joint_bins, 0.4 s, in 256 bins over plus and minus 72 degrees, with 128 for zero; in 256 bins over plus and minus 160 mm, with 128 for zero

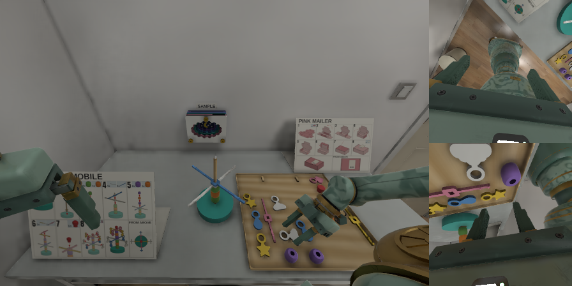R joints 44 104 -89 118 -52 44 64, 234 -377 97, 11 64 -76, -96 26 8, 47. L joints 142 36 -106 123 158 -98 109, 325 124 398, 0 0 -100, 0 -100 0, 110. Torso joints 361. Base. Head -27 34. Camera 136 -41 616, 73 -38 -57, -46 -89 0

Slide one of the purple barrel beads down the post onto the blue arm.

134 133 110 130 140 121 102 108 128 128 128 128 128 128 128 255 128 128 128 128 128 128
